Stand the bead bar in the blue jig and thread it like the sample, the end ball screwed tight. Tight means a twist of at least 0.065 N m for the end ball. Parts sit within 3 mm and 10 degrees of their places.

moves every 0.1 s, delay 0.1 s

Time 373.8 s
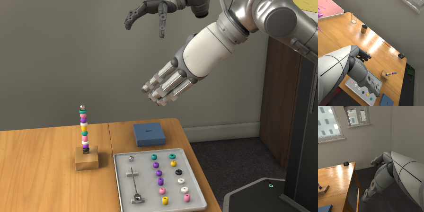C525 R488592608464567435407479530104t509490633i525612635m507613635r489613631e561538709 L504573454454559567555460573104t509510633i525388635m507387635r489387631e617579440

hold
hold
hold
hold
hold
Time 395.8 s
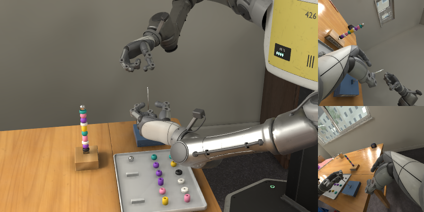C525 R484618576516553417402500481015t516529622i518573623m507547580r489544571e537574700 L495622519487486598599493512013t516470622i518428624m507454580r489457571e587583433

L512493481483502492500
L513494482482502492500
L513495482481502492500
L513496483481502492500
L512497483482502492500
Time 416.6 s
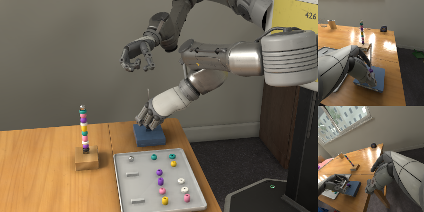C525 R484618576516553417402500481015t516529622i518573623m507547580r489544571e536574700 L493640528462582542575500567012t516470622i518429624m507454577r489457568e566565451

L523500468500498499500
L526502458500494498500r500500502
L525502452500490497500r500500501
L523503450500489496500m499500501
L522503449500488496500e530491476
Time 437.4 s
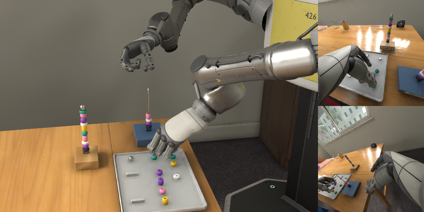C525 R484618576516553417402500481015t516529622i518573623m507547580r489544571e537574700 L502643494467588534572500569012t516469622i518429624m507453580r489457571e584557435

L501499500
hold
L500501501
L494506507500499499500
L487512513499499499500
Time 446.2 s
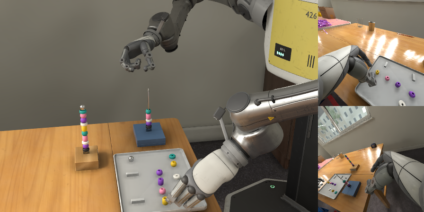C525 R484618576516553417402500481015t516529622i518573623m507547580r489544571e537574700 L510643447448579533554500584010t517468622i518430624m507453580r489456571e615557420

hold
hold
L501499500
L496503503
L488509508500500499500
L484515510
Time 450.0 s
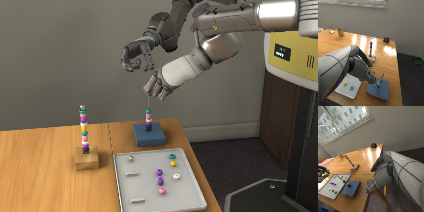C525 R484618576516553417402500481015t516529622i518573623m507547580r489544571e536574700 L497612520458579545573500568001t518462622i519437624m507452568r489454560e577541444

L500494512501502501500
hold
L502499501
hold
hold
L497499503
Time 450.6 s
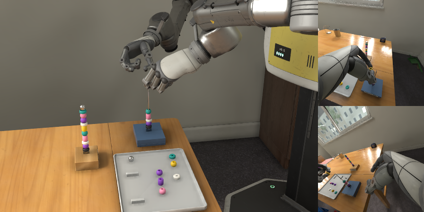C525 R484618576516553417402500481015t516529622i518573623m507547580r489544571e536574700 L497610525459578546575500567001t518462622i519437624m507452568r489454560e574540448

L493500507
L491500510
L492501509
L495501506
L498502502
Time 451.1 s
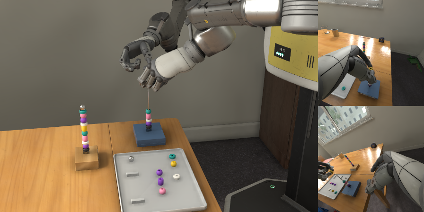C525 R484618576516553417402500481015t516529622i518573623m507547580r489544571e536574700 L493611528459579546575500567001t518462622i519437624m507452568r489454560e571541451

L500502501
L501502500
L501503500
L502505499
L502512499
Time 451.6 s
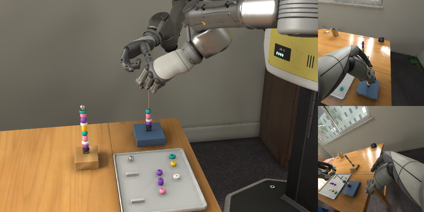C525 R484618576516553417402500481015t516529622i518573623m507547580r489544571e536574700 L492612529459578546575500567001t518462622i519437624m507452568r489454560e570542452

L501519500e494511503
L501524500
L501524500
L501521499
L501516499
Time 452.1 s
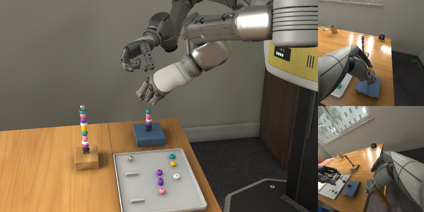C525 R484618576516553417402500481015t516529622i518573623m507547580r489544571e536574700 L492623529459579546575500567001t518462622i519437624m507452568r489454560e567550452

L502508500
hold
L501499500
L501499500
hold
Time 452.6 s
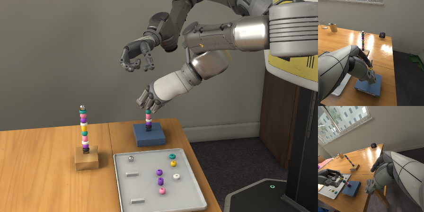C525 R484618576516553417402500481015t516529622i518573623m507547580r489544571e536574700 L492627529459578546575500567001t518462622i519437624m507452568r489454560e567552452

hold
Lt500496499i500504499
Lt500499500i500501500
Lt500501500i500499500
hold
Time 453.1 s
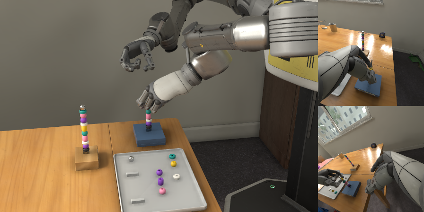C525 R484618576516553417402500481015t516529622i518573623m507547580r489544571e536574700 L492627529459578546575500567002t518462622i518436624m507452568r489454560e567552452

Lt500501499i500499499
Lt500501500
Lt500504500i500496500
Lt499506500i499494500m500501504r500501504
Lm500501507r500501506
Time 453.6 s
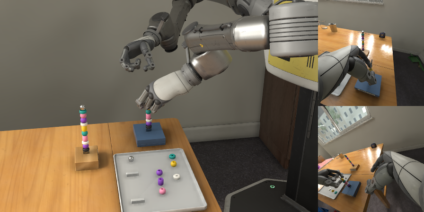C525 R484618576516553417402500481015t516529622i518573623m507547580r489544571e536574700 L492627529459578546575500567007t517465622i518433624m507452568r489454561e567552452

Lm500502508r500501506
L504499497m499500507r500501506
L512499487m499499505r500501505
L520501475499499500500r500501504
L524505463499495499500
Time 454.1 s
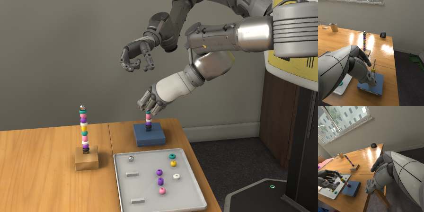C525 R484618576516553417402500481015t516529622i518573623m507547580r489544571e536574700 L495627525459579546574500567013t516469622i518428624m506453579r489456570e568552450

L524510457498491497500m500500501e522500478
L522514454498488496500e521501480
L520516455497487496500e518502483
L520517454497486496500e517504485
L520516453497486496500
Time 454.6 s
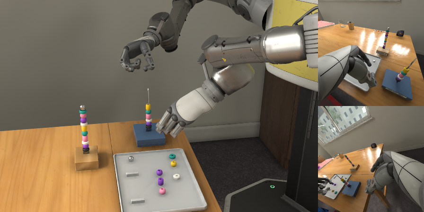C525 R484618576516553417402500481015t516529622i518573623m507547580r489544571e537574700 L506633503455582536562499579013t516469622i518428624m506453580r489456571e580552439

L520516453497486496500
L519516455497487496500
L518515458497487496500
L515512464497489497500
L511508475498492498500
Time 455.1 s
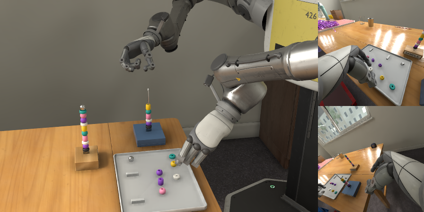C525 R484618576516553417402500481015t516529622i518573623m507547580r489544571e537574700 L516642478454587520540500592013t516469622i518428624m506453580r489456571e591556430

L507505484499495498500e504501498
L504502492e501499500
Le498498502
hold
hold
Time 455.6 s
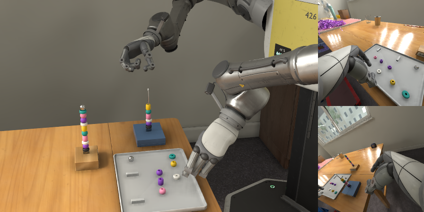C525 R484618576516553417402500481015t516529622i518573623m507547580r489544571e537574700 L518644473455588517536500593013t516469622i518428624m506453580r489456571e593556430

L494504502
L487508504499500500500
L485511505
L488510505
L493510503
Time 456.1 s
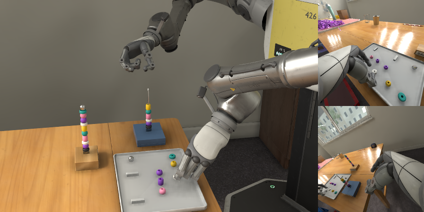C525 R484618576516553417402500481015t516529622i518573623m507547580r489544571e537574700 L512648475455588517536500593013t516469622i518428624m506453580r489456571e587559433

L496509502
L499506501
hold
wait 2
Lt500497500i500503500
Lt501496500i501505500
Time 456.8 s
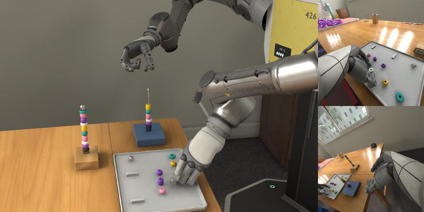C525 R484618576516553417402500481015t516529622i518573623m507547580r489544571e537574700 L511651476455588517536501593013t516469622i518428624m506453580r489456571e586561433

hold
Lt501496500i501505500
Lt500496500i500505500
Lt500496500i500505500
Lt500501500i500501499
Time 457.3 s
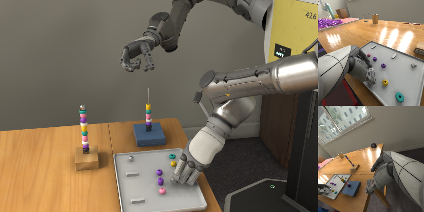C525 R484618576516553417402500481015t516529622i518573623m507547580r489544571e537574700 L511651476455588517536501593004t517464622i519435624m506453580r489456571e586561433

Lt500498499i500503498r500500499
Lt500496498i501505497m500500497r500500497
Lt500495499
L500492503t500496499i501504499m500500496r500500497
L499479507t500495499m500500497r500500497
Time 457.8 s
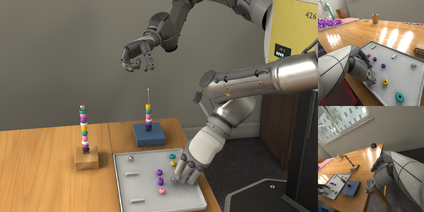C525 R484618576516553417402500481015t516529622i518573623m507547580r489544571e537574700 L511651476455588517536501593003t517464622i519436623m507453577r489456569e586561433

L496466515500501500500t500496499m500500497r500500497
L494459523500503500500t500497499i500501499m500500497r500500497
L492460533500507500500r500499498
L490465539500511500500i500501500
L488469544501514500500i500502500r500499500e485479518
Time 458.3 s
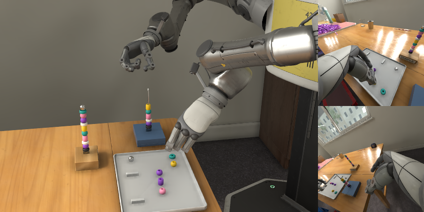C525 R484618576516553417402500481015t516529622i518573623m507547580r489544571e537574700 L508633487456588519542501591003t517463622i519436623m507453573r489456564e583552437

L487472545501515500500
L487472545501515500500t500497499i500503499
L488472545500515500500t500496499m500499500
L488472544500515501500t500496499i500504499m500499499r500500499
L489475541501514501500t500495498i501505498m500499498r500499498
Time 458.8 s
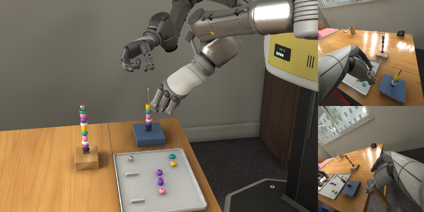C525 R484618576516553417402500481015t516529622i518573623m507547580r489544571e536574700 L500617513464588531566501575003t517463622i519436624m507452572r489455564e574540448

L491479533501511501500t500495498m500499497r500499497
L494485523501508500500t500495498
L497491513t500495498m500500498
Lt500497499i500503499m500501500
Lt500497499m500501502r500501502
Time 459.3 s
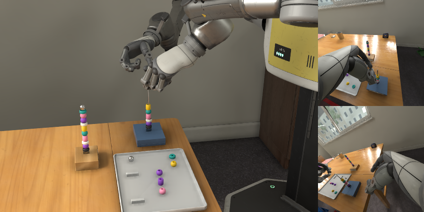C525 R484618576516553417402500481015t516529622i518573623m507547580r489544571e536574700 L497611524468588536574500567003t517463622i519436624m507452569r489454562e571537453

Lt500497499m500501503
L502499500m500500503r500501503
hold
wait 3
L497497504
L493497507
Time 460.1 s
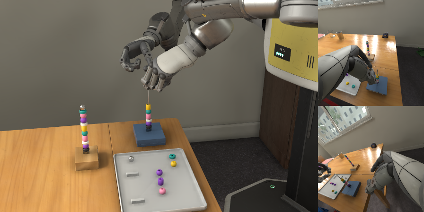C525 R484618576516553417402500481015t516529622i518573623m507547580r489544571e536574700 L497611524468588536574500567003t517463622i519436624m507453572r489455565e571537452

L492498509500501500500
L493500507
L496501505
L498502502
L500502500
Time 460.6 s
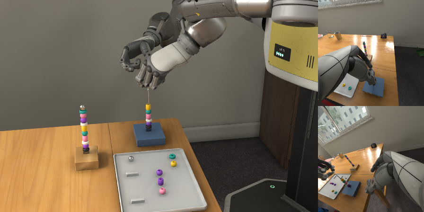C525 R484618576516553417402500481015t516529622i518573623m507547580r489544571e536574700 L493611528468588536575500566003t517463622i519436624m507453572r489455565e568538456

L501502500
L502503500
L502506500
L501514500
L501521500
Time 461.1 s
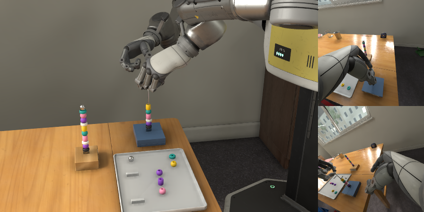C525 R484618576516553417402500481015t516529622i518573623m507547580r489544571e536574700 L493613528468588536575500566003t517463622i519436624m507453572r489455565e567540456

L501522500e493512504
L501518500
L501510499
hold
hold
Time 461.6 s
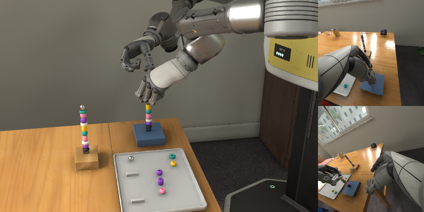C525 R484618576516553417402500481015t516529622i518573623m507547580r489544571e536574700 L492623528468588536575500566003t517463622i519436624m507453572r489455565e565545457

hold
Lt500497499i501502499m500500501
Lt500499500i500501500
Lt500501500i500499500m500500499
Lm500500499
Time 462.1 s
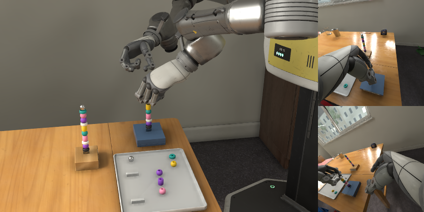C525 R484618576516553417402500481015t516529622i518573623m507547580r489544571e536574700 L492623528468588536575500566003t517463622i519436624m507453573r489455565e565545457

Lt500501500i500499500
Lt500502500i500497500m500500501r500500501
Lt499505500i499495500m500500502r500501503
Lt499504500m500500506r500501505
Lm500500506
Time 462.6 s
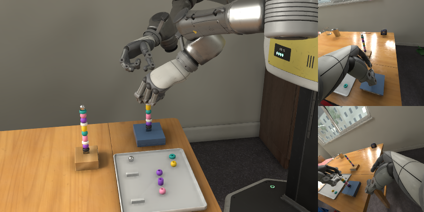C525 R484618576516553417402500481015t516529622i518573623m507547580r489544571e536574700 L492623528468588536575500566009t517467622i518432624m507453573r489456567e565545457

Lm500500502r500500503
L503499499m500500502r500500502
L510499490m500500502
L517500478
L519506465499503500500
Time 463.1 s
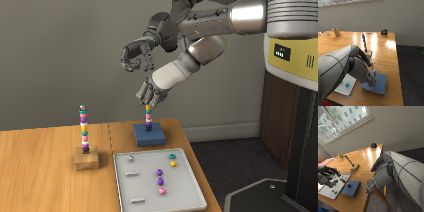C525 R484618576516553417402500481015t516529622i518573623m507547580r489544571e536574700 L496623524468588536575500566011t517469622i518430624m507453579r489456571e568544453

L516512457498506499500m500500501
L510517453498508499500
L506518453498510498500
L504520452497510498500e529502476
L504520452497510498500e526502480
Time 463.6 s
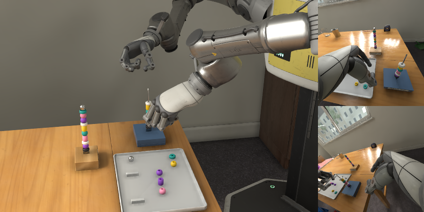C525 R484618576516553417402500481015t516529622i518573623m507547580r489544571e537574700 L501631501476590537584500555011t517469622i518430624m507453580r489456571e584547437

L504520452498510499500e524501483
L505519453498510499500
L504518456498509499500
L503515462498508499500
L502511472498506499500
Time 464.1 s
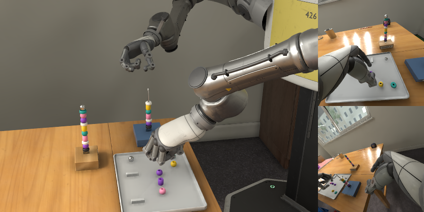C525 R484618576516553417402500481015t516529622i518573623m507547580r489544571e537574700 L503642478484592537592500540011t517469622i518430624m507453580r489456571e594546431

L502506481498504499500
L502503490
hold
hold
hold
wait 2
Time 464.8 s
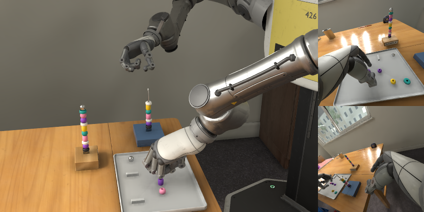C525 R484618576516553417402500481015t516529622i518573623m507547580r489544571e537574700 L503644473486592535593500537011t517469622i518430624m507453580r489456571e594544432

L501500501
hold
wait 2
L497506509
L494513517
L494516517
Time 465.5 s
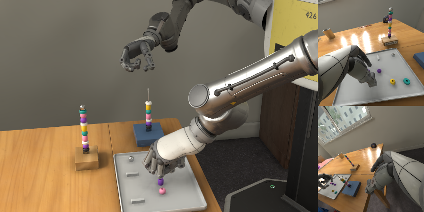C525 R484618576516553417402500481015t516529622i518573623m507547580r489544571e537574700 L503645474486592535593500537011t517469622i518430624m507453580r489456571e593545432

L497514511500499501500
L499509506
hold
hold
hold
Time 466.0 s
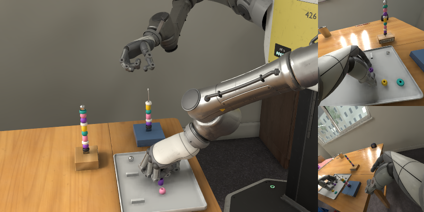C525 R484618576516553417402500481015t516529622i518573623m507547580r489544571e537574700 L500651480485592535593500537011t517469622i518430624m507453580r489456571e589553432

hold
hold
L502499499
hold
L501499499
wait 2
Lt500498500i500502500
Lt501495500i501505500
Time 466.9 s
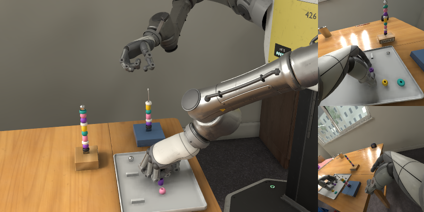C525 R484618576516553417402500481015t516529622i518573623m507547580r489544571e537574700 L500651479485592535593500537011t517469622i518430624m507453580r489456571e589553432

Li501505500
Lt501495500i501506500
Lt501495500i501506500
Lt500499500i500501499
Lt500497499i500503498m500500499r500500499
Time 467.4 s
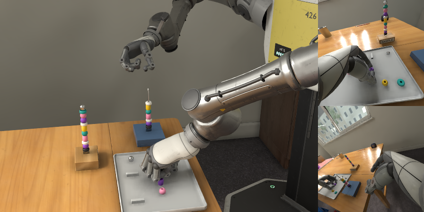C525 R484618576516553417402500481015t516529622i518573623m507547580r489544571e537574700 L500650479485592535593500537003t517463623i519436625m507453580r489456571e589553432

Lt501494497i501506496m500500497r500500497
L501497501t501494498
L501486504i501506498m500500496r500500497
L501474509m500500497r500500497
L500463516500499500500t500494498m500500497r500500497e498473508
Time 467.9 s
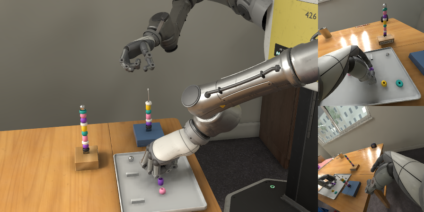C525 R484618576516553417402500481015t516529622i518573623m507547580r489544571e537574700 L500647480485592535593501537002t517463622i519436623m507453576r489456568e590552432

L499459524500497500500t500494498m500500497r500500497e495472511
L499461533500494500500e490477514
L499467540500491499500t500494498m500500497r500499497e484483517
L499470543500489500500e478485522
L499471545500489500500t500494498m500500497r500499497
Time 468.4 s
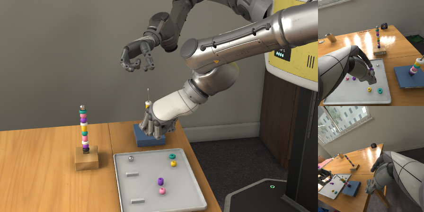C525 R484618576516553417402500481015t516529622i518573623m507547580r489544571e537574700 L499629496482592534588500547002t518463622i519436624m507453572r489456563e587540438

L499471545500489500500
L498472544500490500500m500499497r500499498
L499474541500491500500
L499477536500491500500
L500482526500493500500
